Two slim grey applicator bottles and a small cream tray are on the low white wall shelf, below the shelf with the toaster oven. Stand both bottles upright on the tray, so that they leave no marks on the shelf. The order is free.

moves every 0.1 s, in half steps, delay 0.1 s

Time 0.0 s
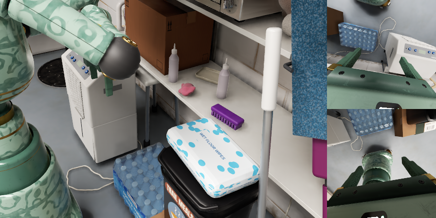C536 R454646484500600501552501414110e478586415 L432656571499600499448500585110e376619531

hold
L504496501502504498500
L526482510509514494500
L556458524519532491500
L582438532530550487500
L594426532538564486500
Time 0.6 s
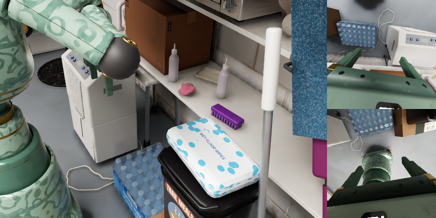C536 R454646484500600501552501414110e478586415 L443648576507599512468491594110e378617538

L589426526543568489500e513474583
L576438520541562493500e510472579
L553456516532548499500e506476562
L530476509520530499500e504486538
L512488502e499494516
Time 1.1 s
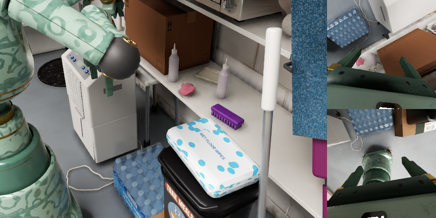C536 R454646484500600501552501414110e478586415 L460634581522591535513462592110e381611555

hold
L500498500500500500500
hold
R499500496
R497502482
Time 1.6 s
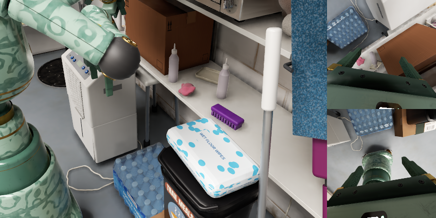C536 R454646484500600501552501414110e478586415 L460634581523591535514461591110e381611556

R498504464
R499510441
R500514421
R498514413
R497514417
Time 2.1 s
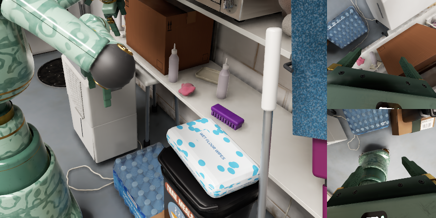C536 R454649468500600501552501414110e475584399 L460634581523591535514462591110e381611556

R498512436
R499508456
R499504478
hold
hold
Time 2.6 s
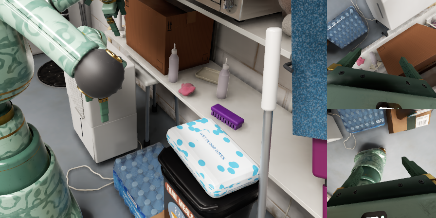C536 R454651458500600501552501414110e472581389 L460634581523591535514461591110e381611556

R500498500
hold
R500504500 L498502500
R500512500e500514500 L498510500e500514500
R500518500e500526500 L500520500e502524500
R500526500e502534500 L500528500e504534499
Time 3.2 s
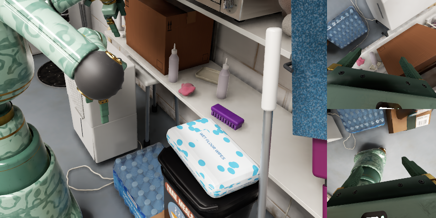C536 R454654458500600501552501414110e472584389 L460637581523591535514462591110e381613556

R500532500e502538500 L500534500e502538502
R498540498e502544500 L498542498e502546502
R498546498e502550502 L500548500e502550502
R500552500e502554502 L500554500e500552502
R500550500500500502500e504552501 L500550500e502550502
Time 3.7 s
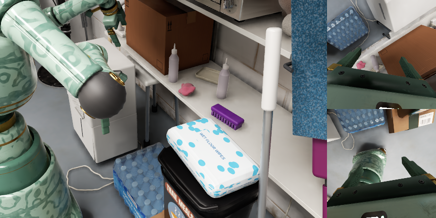C536 R454664458500600501552501414110e473593389 L460647581523591535514462591110e381623556

R498546500e504550501 L498546500e504550499
R498542500e506548501 L498542500e504550499
R500544500e507548503 L500546498498500502500e504550499
R500542500e507548503 L500542500e506550499
R500540500e506548501 L500540500500500500500e504550499
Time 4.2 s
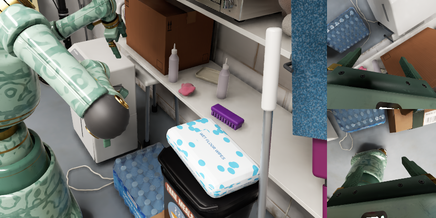C536 R454677458499600501552501414110e474609389 L460661581522591534514462592110e382639556

R500542498e504548501 L500544500e502552500
R500546498e504550501 L498546500e502552500
R500544500e507550503 L498544500e504552499
R498542500e507550503 L500544498e504552499
R498540500498500500500e507550503 L500542498e506552497
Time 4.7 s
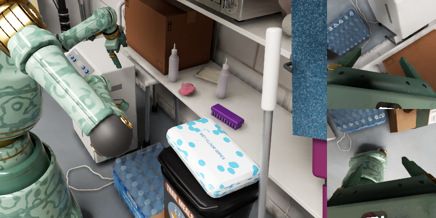C536 R454689458499600501552501414110e476622389 L460673581522591534514462592110e383653556

R500544498e507550503 L500542500e504550497
R500542500e506546501 L500542500e504550499
R500540500e506546501 L498542500e504550499
R498542500e506548501 L498542500e504550499
R498546498500500502500e506548501 L500542500e506550497
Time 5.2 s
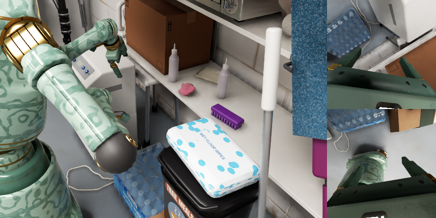C536 R454700458499600500552501414110e477634390 L460684581522591534514462592110e384666556

R496548499499500504500e507548503 L500542500e506550497
R495546497497500505500e509548505 L500540500e506550497
R493548497497500505500e509550507 L498540500e506550497
R495550497497500505500e509550505 L500542500e506550497
R493554497497500507500e507550505 L500544498e504550499
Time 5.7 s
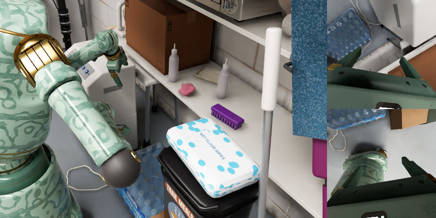C536 R453714457495600498552501414110e479647391 L460696581522591534514462592110e385680555

R493552495495500507500e509550505 L500542498e506550499
R493550495495500507500e509548507 L500542500e506550497
R493548497497500507500e509548505 L500540500e506548497
R493550497497500507500e509548505 L498542500e504548497
R493548495497500507500e509548505 L500540500e504548497
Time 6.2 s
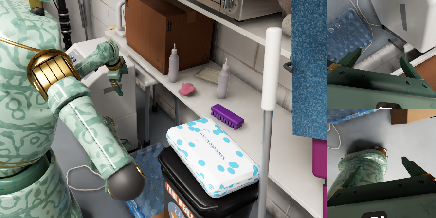C536 R451727456488599494552501414110e482660392 L460707581522591534514462591110e386693555

R493546495497500507500e509548505 L500540500e506548497
R493544495497500505500e509548505 L500536500e507548495
R493540495497500505500e509546507 L498532500e509548493
R493532497497500505500e509542505 L500524500e511544490
R496522499e507530503 L500518500e507530493
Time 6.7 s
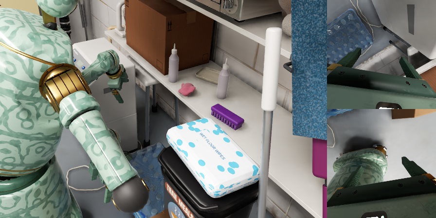C536 R449739455483598491552501414110e484672393 L460716581522591534514462592110e388706553

R498514498498500502500e504516501 L500510500502500500500e502516498
Le498506502
hold
hold
L515490492502510498500
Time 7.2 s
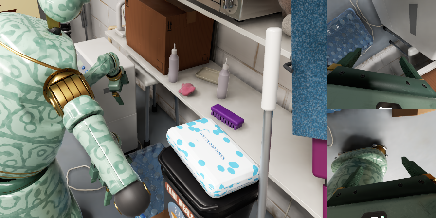C536 R449740455482598490552500414110e484674393 L460717581523591535514461591110e389708553

L536476482506524497494
L558456471512540496500
L577442460518552497494
L585430450524560496500
L589420446528564496495
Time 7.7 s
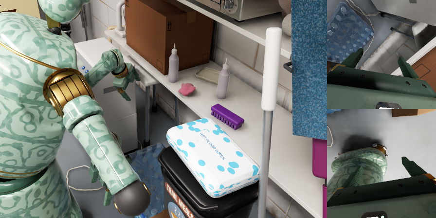C536 R449740455482598490552500414110e484674394 L477705573538586535544450574099e401704558

L586414442532568495500e576462545
L582410441536568496495e577452549
L578414441542566497500e575444551
L574416444546564497495e573436553
L573426448548562496500
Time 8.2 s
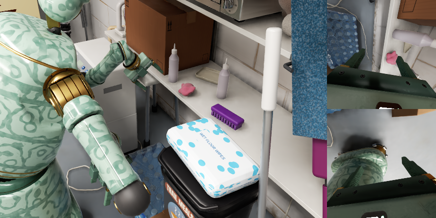C536 R449740455482598490552500414110e484674394 L498683558560573533572433516084e421691570

L573434452552560498495
L572444458556558497500
L571456464556554497496
L573470474559552499500
L576482480562550498497
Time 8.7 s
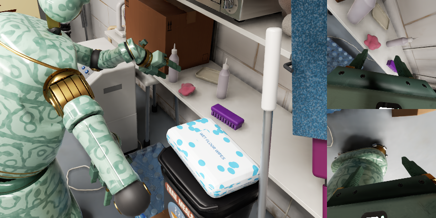C536 R449740455482598490552500414110e484674394 L518670547577556530562443447075e435670582

L577494488564546498500
L578504496564544498500
L575510500562540498500
L568514506559534499500
L551512504546526499500
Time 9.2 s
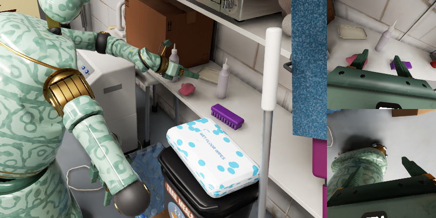C536 R449740455482598490552500414110e484674394 L538671547588539527534486407072e441654586

L535508505530518499500
L516504501514510500500
hold
hold
hold
hold
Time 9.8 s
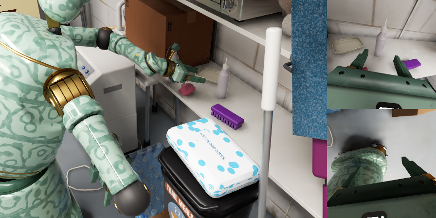C536 R449740455482598490552500414110e484674394 L542672547590535525526500404072e442651586

L518506509
L537516518502498498500
L559526525
L573532529
L580528532
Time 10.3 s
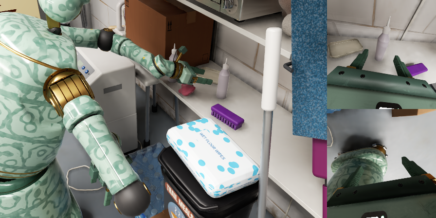C536 R449740455482598490552500414110e484674394 L554678552590534526527500404072e446650580

L577522528
L562510521
L545502513
L521498507
L506498501
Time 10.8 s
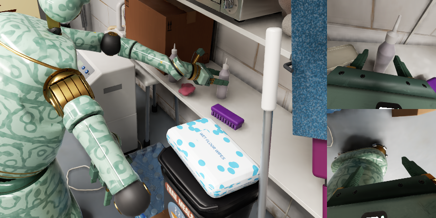C536 R449740455482598490552500414110e484674394 L568681558590534526527500404072e451648567

hold
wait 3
L498498498
hold
hold
hold
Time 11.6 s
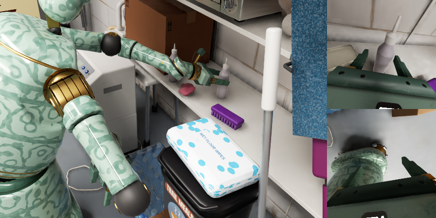C536 R449740455482598490552500414110e484674394 L568681557591534526527500404072e451648567

L500498500500500500468
hold
hold
hold
L498488498
L498474498
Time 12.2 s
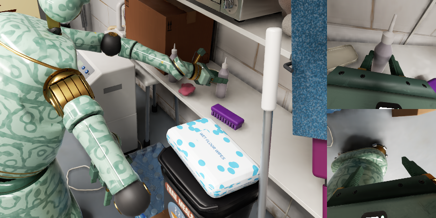C536 R449740455482598490552500414110e484674394 L569681557590534526527500404043e451648567

L498460500
L498454500
L500462500
L500480500
hold
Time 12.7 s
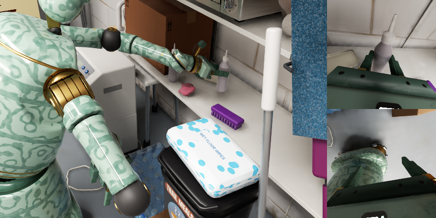C536 R449740455482598490552500414110e484674394 L568672557590534525527500404043e452644569

hold
hold
hold
L497494521500496500500
L497492545500492500500
L496490578500482498500e496490515
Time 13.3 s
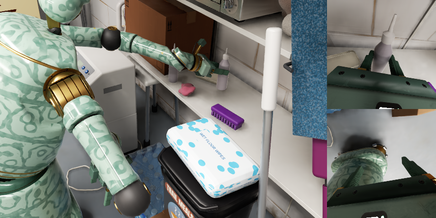C536 R449740455482598490552501414110e484674394 L568671562590534528530500405043e451643571

L496494600500472498500
L495502610500468500500
L494512604500470500500
L496518578500480500500
L497522547500490500500
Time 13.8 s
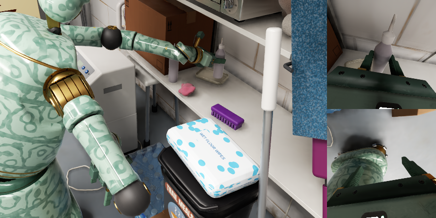C536 R449741455482598490552500414110e484674394 L567673587581534548551500414043e452643569

L497516521
hold
hold
hold
L500500500
L500504500
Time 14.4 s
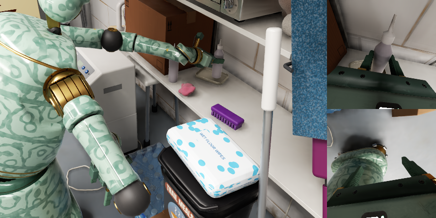C536 R449740455482598490552500414110e484674394 L567675590580534550553500415043e452644568

L500508500
L500510498
L500510498
L500510500
L498510500
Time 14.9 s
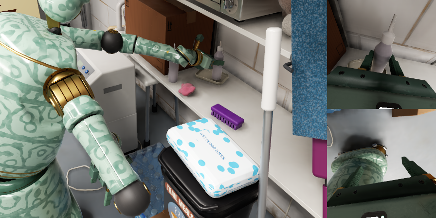C536 R449740455482598490552500414110e484674394 L567678590580534549553500415043e452646565

L498508500
L500508498
L500510498
L498508500
L498498500
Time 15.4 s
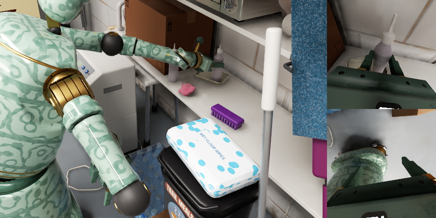C536 R449740455482598490552500414110e484674394 L567680590580533550553500415043e452647563

hold
hold
hold
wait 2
L498498500500500500511
hold
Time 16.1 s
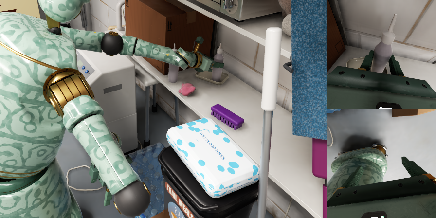C536 R449740455482598490552501414110e484674394 L567680590580534550553500415043e452647564

hold
hold
L491498493
L475496484
L453492473
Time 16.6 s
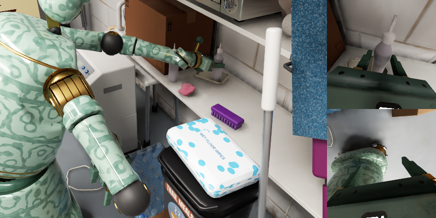C536 R449740455482598490552501414110e484674394 L567680589580534549553500415054e452647566

L433488460
L415484451
L404480446
L399482449e456522556
L396486454500500500500e457524547
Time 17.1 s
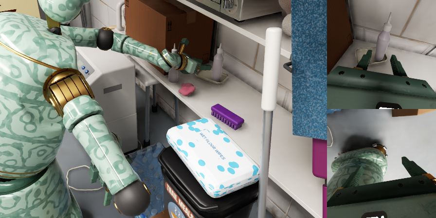C536 R449740455482598490552501414110e484674393 L546677577580534549552500415054e439653589

L392492460500502500503e454530542
L391494467e453536534
L390494469e454538528
L390494469500500500500
L394498480500502500500
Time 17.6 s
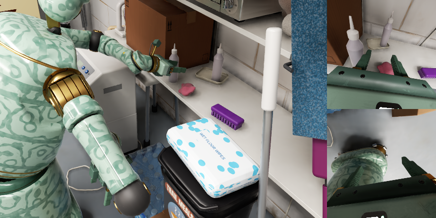C536 R449740455482598490552501414110e484674394 L517674567581534548551500414057e426662598

L403506499
L434516529500502500503
L481526560
L511526571500502502500
L517522558500502502500
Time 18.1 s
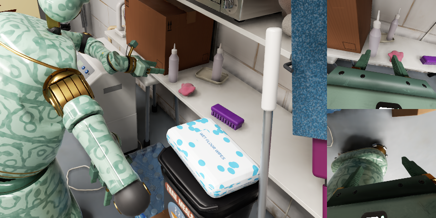C536 R449740455482598490552501414110e484674394 L502678574582534546549500413060e413662608

L510512535500502500500
L502504516
hold
L500498498
hold
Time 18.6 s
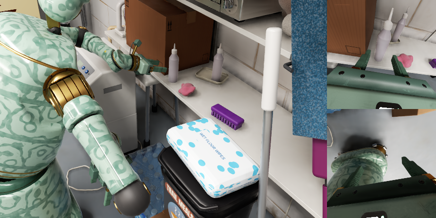C536 R449740455482598490552500414110e484674394 L504681580583534545548500412060e410660610

L507500503500498500500
L517502507500494500500
L533506515500492500500e526496488
L546508525500490500500e534492485
L551508530500490500500
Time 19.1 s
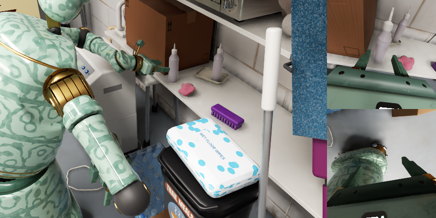C536 R449740455482598490552500414110e484674394 L509682583580534549552500414060e415660607

L547506529
L541502526502498500500
L532500521
L518500513500500500500
hold
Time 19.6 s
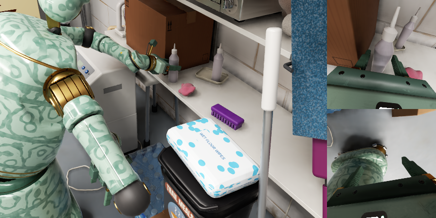C536 R449740455482598490552500414110e484674394 L520683590578534552555500417060e420658605

L500498500
hold
hold
L498498500500500500481
hold
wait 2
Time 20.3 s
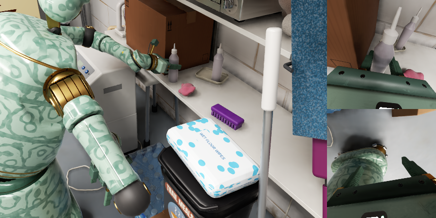C536 R449740455482598490552500414110e484674394 L520683590578534552555500417043e420658605

L500490500
L500476498
L500462498
L498454498500500500497
L498462500
